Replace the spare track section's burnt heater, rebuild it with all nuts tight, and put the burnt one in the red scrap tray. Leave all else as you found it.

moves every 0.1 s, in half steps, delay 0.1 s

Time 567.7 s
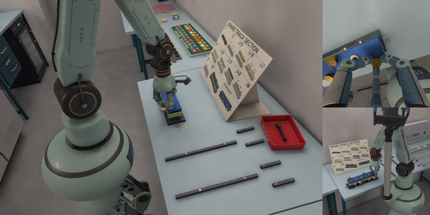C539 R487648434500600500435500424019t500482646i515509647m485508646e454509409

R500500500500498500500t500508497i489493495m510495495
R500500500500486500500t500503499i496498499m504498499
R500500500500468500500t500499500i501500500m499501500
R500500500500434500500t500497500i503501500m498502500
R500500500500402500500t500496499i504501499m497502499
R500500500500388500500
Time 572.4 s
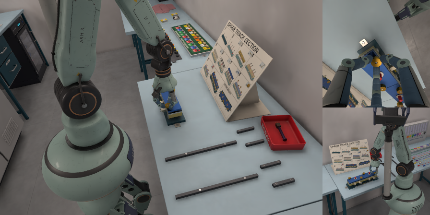C539 R487648434500600500457500590019t500483646i515509646m486509646e454509409

R498500501501614502500
R500498500500614500500
R498500501500614500500i483489490
R498500501500614500500
R498498501501614502500
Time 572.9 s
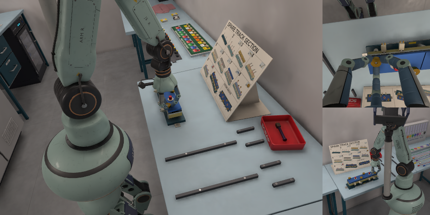C539 R487648434500600501560499580019t500482646i514509646m485509646e454509409

R498500501501612502500
R498500501500614500500
R498498501500614500500
R498500501500612500500
R498500501500614500500i483488490
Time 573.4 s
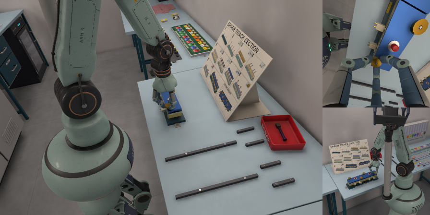C539 R487648433500600501599500486019t500483646i515510646m485509646e454509409

R499500503500614500500
R499500503500614500500
R499500503500614500500
R501500502500612500500i483487489m518486488
R501500502500612500500
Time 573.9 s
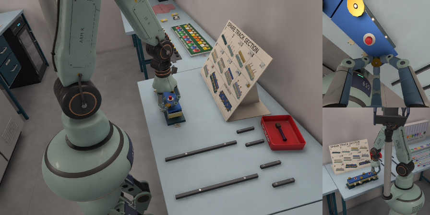C539 R487648433500600500534500406019t500483646i515509646m486509646e454510409

R501500502500614500500
R501500502500614500500
R501500502500606500500
R501500502500564500500
R500500500500522500500
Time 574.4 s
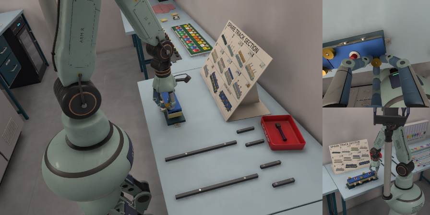C539 R487648434500600500439500421019t500483646i515509646m485509646e454510409

hold
hold
R500500500500486500500t500508497i491494495m509492495
R501500502500468500500t500499500i499500500m501500500
R501500502500434500500t500498500i502501500m498501500
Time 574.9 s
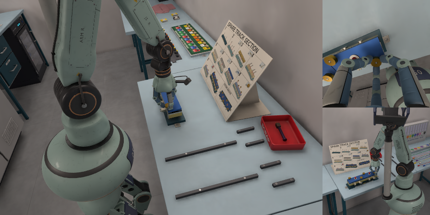C539 R487648433500600500441500419020t500482646i515509646m485509646e454510409

R500500500500400500500t500496500i504501500m497502500
R500500500502386499500
R500500500502384499500
R500500500500384500500m498501500
R500500500500384500500t500499500m498501500
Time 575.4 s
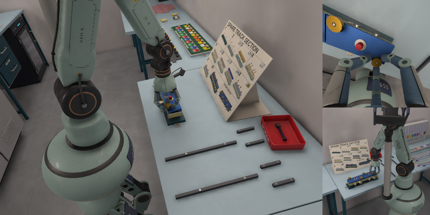C539 R487648434500600500533500406028t500478646i519511646m482511647e454509409

R500500500500386500500i501501500
R500500500500386500500
R500500500500384500500
R500500500500382500500
R500500500500382500500
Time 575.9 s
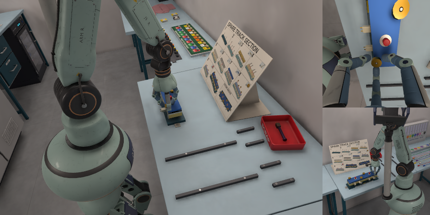C539 R487648434500600500599500487030t500477646i520512646m480512647e454509409

R500500500500384500500
R500500500500384500500
R500500500500384500500
R500500500500386500500
R500500500500386500500
